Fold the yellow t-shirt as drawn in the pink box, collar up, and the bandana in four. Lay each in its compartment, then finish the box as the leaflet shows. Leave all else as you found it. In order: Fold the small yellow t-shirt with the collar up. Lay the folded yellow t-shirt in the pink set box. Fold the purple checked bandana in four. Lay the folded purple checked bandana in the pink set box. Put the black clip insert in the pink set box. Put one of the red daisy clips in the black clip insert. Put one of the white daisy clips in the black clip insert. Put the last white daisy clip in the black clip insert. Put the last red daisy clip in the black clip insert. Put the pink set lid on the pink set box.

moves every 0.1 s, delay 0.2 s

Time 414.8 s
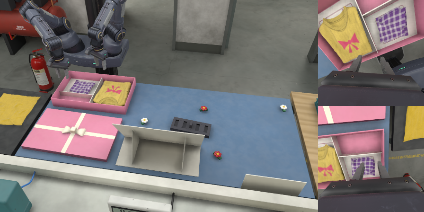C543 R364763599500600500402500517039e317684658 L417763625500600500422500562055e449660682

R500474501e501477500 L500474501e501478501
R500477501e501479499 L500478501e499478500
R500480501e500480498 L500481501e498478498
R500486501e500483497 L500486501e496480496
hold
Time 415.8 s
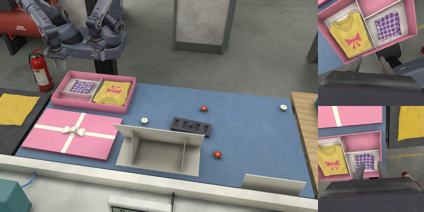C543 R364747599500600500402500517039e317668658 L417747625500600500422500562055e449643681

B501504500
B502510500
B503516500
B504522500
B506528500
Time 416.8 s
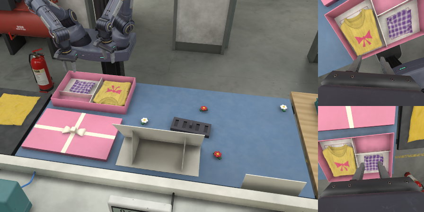C543 R382747592500600500402500517039e333668652 L435746618500600500422500562055e465643675

B512559500
B513562500
B513565500
B514568500
B515572500
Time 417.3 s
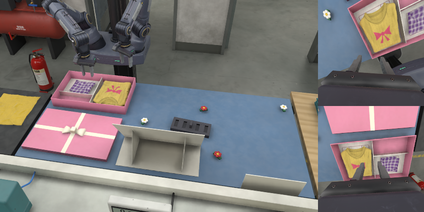C543 R410746581500600500402500517039e360668642 L463746607500600500422500562055e492643665

B515573500
B515576500
B515576500
B516578500
B516578500
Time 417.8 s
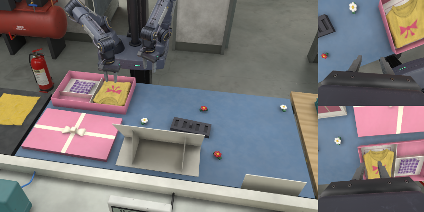C543 R445747567500600500402500517039e395668628 L498746593500600500422500562055e526643651

B515576500
B515576500
L499499502 B515575500
B515572500
B514570500
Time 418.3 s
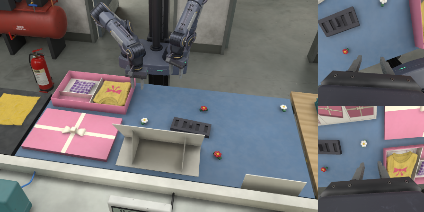C543 R483746553500600500402500517039e433668614 L536746579500600500422500562055e564643637

B514568500
B513565500
B513561500
B511556500
B511552500
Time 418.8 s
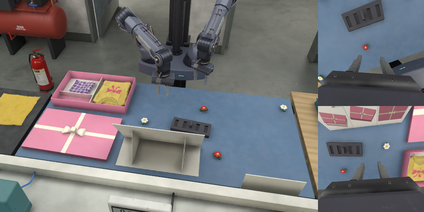C543 R516747540500600500402500517039e466668600 L569746566500600500422500562055e598643624

B509546500
B509542500
B507537500
B506531500
B505525500
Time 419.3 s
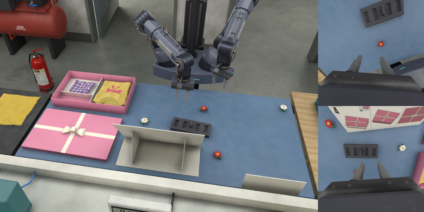C543 R540746531500600500402500517039e491668591 L592746557500600500422500562055e622643614

B504519500
B503513500
hold
hold
hold
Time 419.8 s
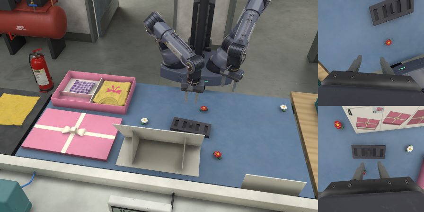C543 R550746527500600500402500517039e502668586 L603746553500600500422500562055e634643610

hold
hold
hold
hold
L500500500
